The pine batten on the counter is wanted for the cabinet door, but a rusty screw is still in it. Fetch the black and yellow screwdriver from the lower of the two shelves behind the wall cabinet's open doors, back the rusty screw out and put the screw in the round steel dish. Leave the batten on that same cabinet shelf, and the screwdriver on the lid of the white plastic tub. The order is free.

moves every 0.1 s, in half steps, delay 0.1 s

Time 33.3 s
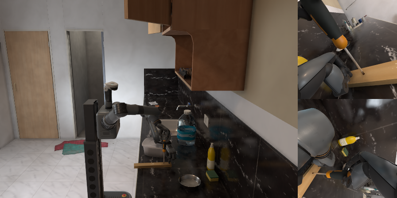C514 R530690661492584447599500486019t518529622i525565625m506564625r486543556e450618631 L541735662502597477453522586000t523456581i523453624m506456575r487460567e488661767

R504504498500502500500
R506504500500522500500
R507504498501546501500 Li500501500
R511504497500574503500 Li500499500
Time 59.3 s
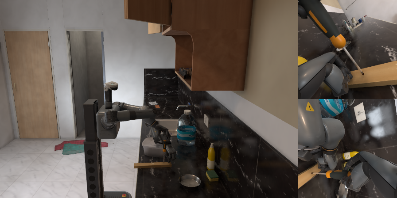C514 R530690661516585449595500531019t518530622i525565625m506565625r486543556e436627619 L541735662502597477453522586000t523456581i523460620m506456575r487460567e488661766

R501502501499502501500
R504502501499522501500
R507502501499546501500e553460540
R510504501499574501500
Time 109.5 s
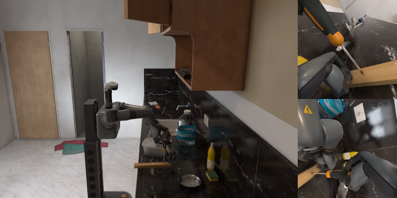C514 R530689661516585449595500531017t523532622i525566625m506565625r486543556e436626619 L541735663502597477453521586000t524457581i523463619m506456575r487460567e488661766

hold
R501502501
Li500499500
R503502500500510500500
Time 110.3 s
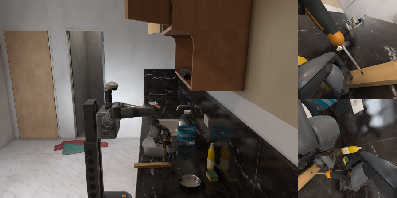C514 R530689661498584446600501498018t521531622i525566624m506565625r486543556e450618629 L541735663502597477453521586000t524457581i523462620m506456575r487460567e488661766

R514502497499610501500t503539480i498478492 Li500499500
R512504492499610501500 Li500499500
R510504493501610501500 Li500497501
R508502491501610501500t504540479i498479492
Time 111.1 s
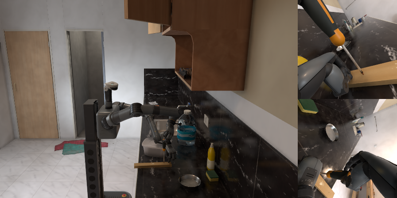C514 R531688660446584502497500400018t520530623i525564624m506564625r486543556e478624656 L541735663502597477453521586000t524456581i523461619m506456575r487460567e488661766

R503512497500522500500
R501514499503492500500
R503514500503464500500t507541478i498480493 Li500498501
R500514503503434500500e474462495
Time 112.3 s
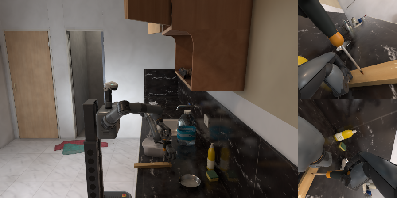C514 R530688662488585448598500478017t525532621i525567625m506564625r486543556e453616633 L541735663502597477453521586000t524457581i523461620m506456575r487460567e488661766

R491514495500414500500e405568429
R498510496500450500500e446550458
R503504497500492500500e490518488 Li500498501
R504502501500510500500 Li500498501
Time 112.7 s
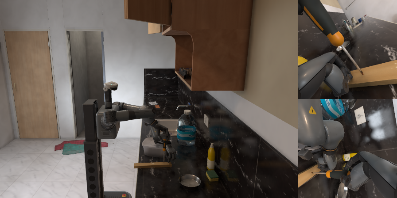C514 R529688661519585450593500536017t524532622i525567625m506564625r486543556e435628618 L541735663502597477453521586000t524456581i523461619m506456575r487460567e488661766

L501508501
hold
Rt501538480 Li500499501
hold
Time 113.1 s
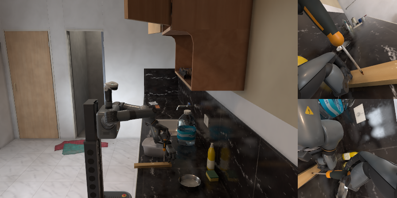C514 R530688661516585449595500531017t523531622i525566625m506564625r486543556e436627619 L541735663502597477453521586000t524456581i523461620m506456575r487460567e488661766

R503502500500512500500 Li500499501
R506502503500534500500
R510502501499562501500
R513502501499588501500e597448578
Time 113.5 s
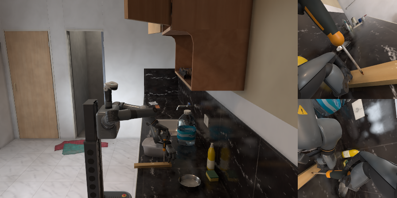C514 R529688661511585448598500520017t523531622i525566625m506564625r486543556e439625621 L541735663502597477453521586000t524457581i523461620m506456575r487460567e488661766

R516502501499604501500e606456595
R513502498499610501500t503539479i498479492e602480593 Li500498501
R513502495499610501500e591502584 Li500498501
R511502491499610501500e578520572 Li500498501
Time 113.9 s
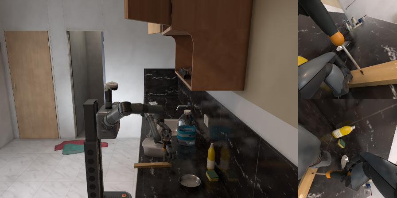C514 R531688661472584454586501449018t522531622i525565624m506564625r486543556e460617638 L541735663502597477453521586000t524457581i523461620m506456575r487460567e488661766

R509502490499610501500e566534558
R507504490500608503500e556542546 Li500497501
R504504490500596503500t504539479e541526544
R501504490499576501500e525504544
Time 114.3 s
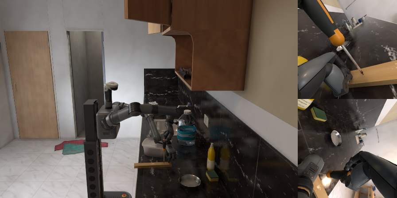C514 R531688661447584489521501402018t523531622i525565624m506564625r486543556e475623652 L541735663502597477453521586000t524457581i523461620m506456575r487460567e488661766

R501506493500548500500e513496533
R503512497501520499500
R503514497501492499500
R501514499500464500500 Li500499501
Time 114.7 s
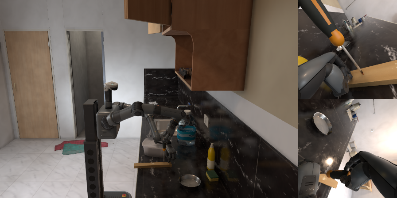C514 R531688660447584510482500402018t523531622i525565624m506564625r486543556e479624658 L541735663502597477453521586000t524456581i523460620m506456575r487460567e488661766

R500514503500434500500t505540478
R499514507501404499500e457448485 Li500500501
R496516507503388500500e443454456 Li500500501
R492516503501382501500e436480422
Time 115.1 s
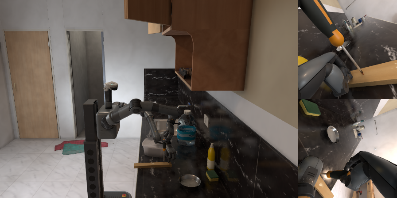C514 R531688661450584480536500407017t526532622i525566625m506563624r486543556e471614655 L541735663502597477453521586000t524457581i523460620m506456575r487460567e488661766

R492516500500380500500t501538480i498476491e426500400 Li500501499
R494516497501380499500t496536482e413514390
R493514496501378499500 L504510496
R488514495500378500500 Li500499500
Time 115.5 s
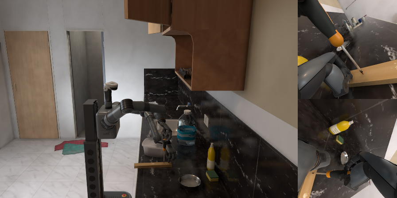C514 R531688661482585450594501467016t526533621i525567625m506564625r486543556e453616633 L541735663502597477453521586000t524457581i523460620m506456575r487460567e488661766

R489514498499392499500 Li500498501
R491514498500416497500 L501508499
R497510497500450500500
R503504500500490500500 Li500499500
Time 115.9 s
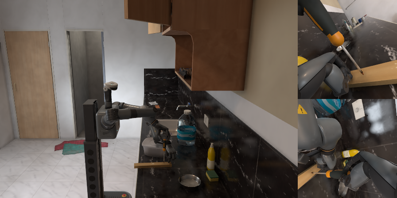C514 R529688661516584449595500530017t525532621i525567625m506564625r486543556e436626619 L541735663502597477453521586000t524456581i523460620m506456575r487460567e488661766

R506502503500508500500t499537481
R506502503499506499500
R501502501 Li500500501
Li500500501
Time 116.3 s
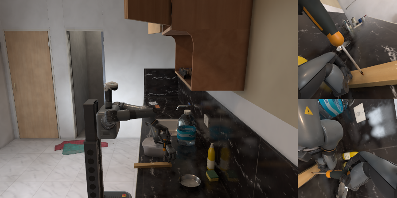C514 R530688661516585449595501530017t525532621i525567625m506564625r486543556e436626619 L541735662502597477453521586000t524456581i523460620m506456575r487460567e488661766

Li500501500
R504502501500508500500
R506502503500530500500
R510504504500560500500t500538480i498477491 L501508501i500499500
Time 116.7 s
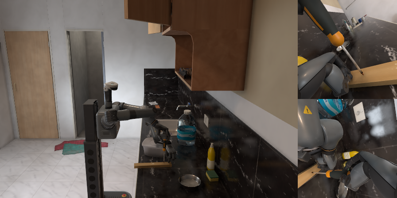C514 R529688661514585449596501527017t525532622i525567625m506564625r486543556e437625620 L541735662502597477453521586000t524457581i523460620m506456575r487460567e488661766

R513504504497588500500
R514504502497602500500
R514504499499608501500t503540479i498479492
R511504494499610501500
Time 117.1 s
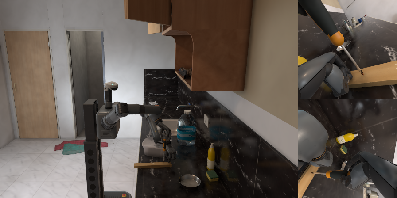C514 R530688661482584450595501468017t523531622i525565624m506564625r486543556e455617634 L541735663502597477453521586000t524456581i523460620m506456575r487460567e488661766

R510504493499610501500 Li500501500
R508504491499610501500t505540478
R507504490499610501500e556538549 Li500501500
R504504490500598503500e540524548 Li500501499
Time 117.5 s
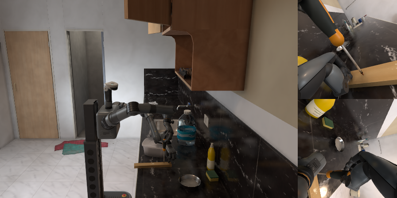C514 R531688661450584479540501408017t523531622i525565624m506564625r486543556e473621649 L541735662502597477453521586000t524456581i523460620m506456575r487460567e488661766

R502504491500574503500e525506544
R502504491500548500500e513496533
Re505494515 Li500501500
Rt505540478 Li500501500
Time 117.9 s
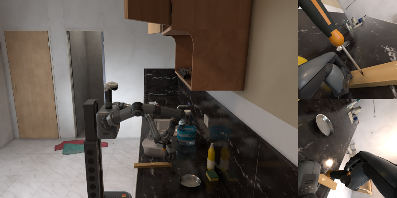C514 R531688660446584509484500401017t524531622i525565624m506564625r486543556e479623658 L541735662502597477453521586000t524456581i523460620m506456575r487460567e488661766

R501504499500500500500
hold
R501508496
R500514497
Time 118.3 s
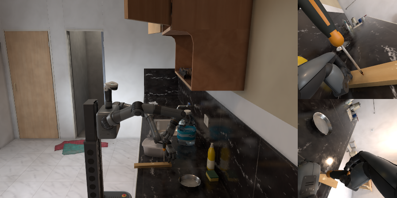C514 R531688660447584510482500402017t525531622i525565624m506563624r486543556e479623659 L541735662502597477453521586000t524456581i523460620m506456575r487460567e488661766

R500518500500486500500t505540478
R501518501500464500500
R500518503500434500500t499539480i498478491
R497518503500406500500
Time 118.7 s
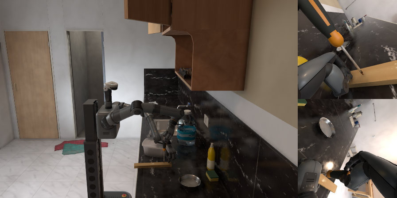C514 R531688661446584500500500400017t526531622i525566624m506563624r486543556e478621659 L541735663502597477453521586000t524456581i523460621m506456575r487460567e488661766

R494518503500388500500e444458454
R493518505501382501500e436478425
R492516503501378501500e427500403
R492516500500378500500e413516390
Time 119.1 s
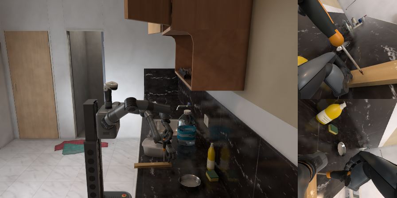C514 R531688662462584462572501431017t524531622i525565624m506563624r486543556e467613650 L541735663502597477453522586000t524456581i523459621m506456575r487460567e488661766

R490516499501380499500e399530388
R487516496501380501500e382550389
R488514495500392500500e384562404
R493514496501416499500e408574426
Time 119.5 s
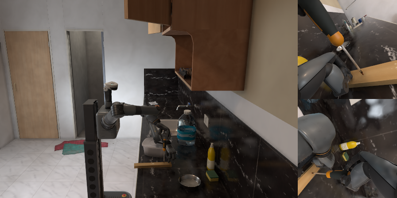C514 R530688661505584447600501510017t524531622i525566624m506564624r486543556e446619627 L541735663502597477453522586000t524456581i523460620m506456575r487460567e488661766

R497510497500452500500
R503502497500492500500
R504500501500508500500
R506500503499506499500 L501508501
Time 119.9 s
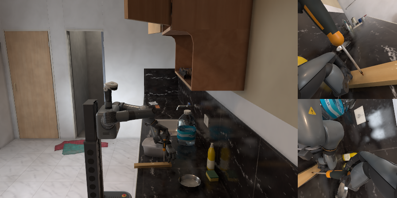C514 R529688661517585450595501532017t524531622i525565624m506564625r486543556e435627619 L541735662502597477453521586000t524456581i523461620m506456575r487460567e488661766

hold
hold
R500500500
R501500501500510500500 Li500499500
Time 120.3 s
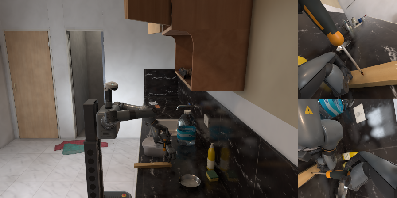C514 R530688661517584449595500531017t523531622i525565624m506564625r486543556e436627619 L541735662502597477453521586000t524457581i523461620m506456575r487460567e488661766

R504502501500532500500
R509502502499560501500
R511502502499588501500 L500508503
R513502504499602501500e606458592
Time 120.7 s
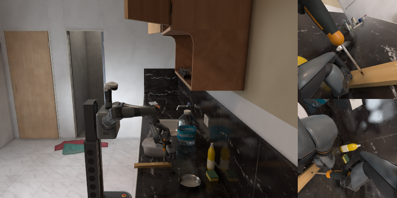C514 R530688661494585447599501489018t522530622i525565624m506564625r486543556e449620628 L541735662502597477453521586000t524456581i523461619m506456575r487460567e488661766

R513502501499608501500e600476595 Li500501500
R510502495499610501500e588500584
R510502493499608501500e578518569
R508502491499606501500e567532557
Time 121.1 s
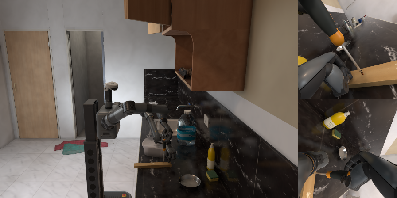C514 R531688661460584464568501426018t522530622i525565624m506564625r486543556e465617643 L541735663502597477453521586000t524456581i523461620m506456575r487460567e488661766

R507502490500608503500e557542544
R504504490500596503500e541530541
R502504491500572500500e524506541
R503506494500546500500t503541479i498480493e513496533
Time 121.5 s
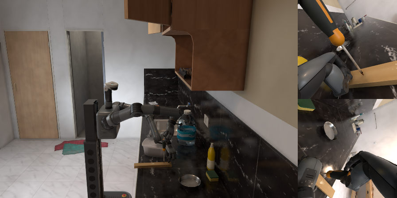C514 R531688660446584503494500400018t520529623i525564623m506564624r486543556e478624656 L541735662502597477453521586000t524456581i523461620m506456575r487460567e488661766

R503512497
R501516499501492499500t505542478
R500516500501464499500
R500516503503434500500
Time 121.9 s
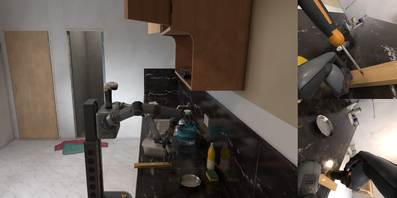C514 R531688660446584504492500400018t520529623i525563624m506564624r486543556e479623658 L541735663502597477453521586000t524456581i523460620m506456575r487460567e488661766

R499516507503406500500e458452483
R496516507501390501500t503541479i498480492e445454460
R492516506501384501500e435478426
R493516502503382500500e425498404
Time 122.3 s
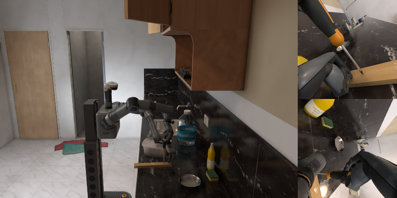C514 R531688661455584469557500418018t522530623i525564624m506563624r486543556e470614654 L541735663502597477453522586000t524456581i523460620m506456575r487460567e488661766

R490514499501380499500e411508396
R487516499500380500500e399534385
R487514499501380501500e385564380
R490514496500394500500e387572401
